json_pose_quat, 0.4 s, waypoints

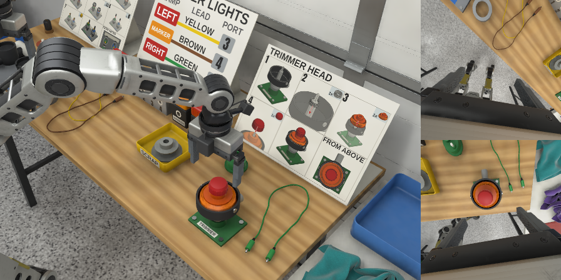R 187 -690 229, 1 0 -100, -40 -92 0, 109. L 398 -66 296, 0 0 -100, 0 -100 0, 110. Camera -535 -872 981, 72 19 -67, 26 -97 0
{"right": {"position": [0.187, -0.690, 0.229], "rotation": [0.001, -0.979, 0.203, -0.003], "gripper": 0.109}, "left": {"position": [0.398, -0.066, 0.296], "rotation": [0.000, 1.000, 0.000, 0.000], "gripper": 0.110}}

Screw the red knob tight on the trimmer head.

{"right": {"position": [0.171, -0.691, 0.245], "rotation": [0.000, -0.979, 0.203, 0.001]}}
